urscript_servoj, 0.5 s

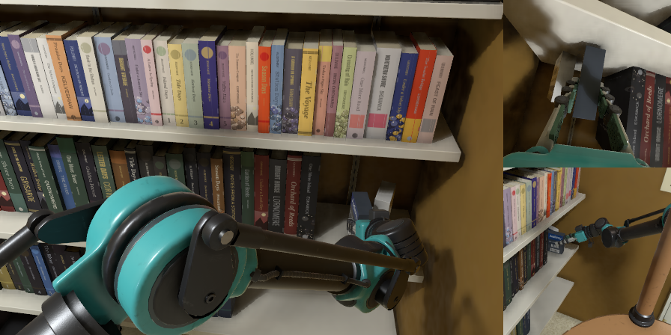R joints -93 68 127 50 57 -66, -4 920 79, -67 51 -54, -61 -79 0, 34. Camera 456 271 722, -68 50 -54, 59 80 0
servoj([-1.6229, 1.1910, 2.2188, 0.8786, 0.9913, -1.1433])
rq_move(181)

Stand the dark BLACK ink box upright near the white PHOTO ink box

servoj([-1.6202, 1.2212, 2.2090, 0.8790, 1.0025, -1.1488])
rq_move(101)
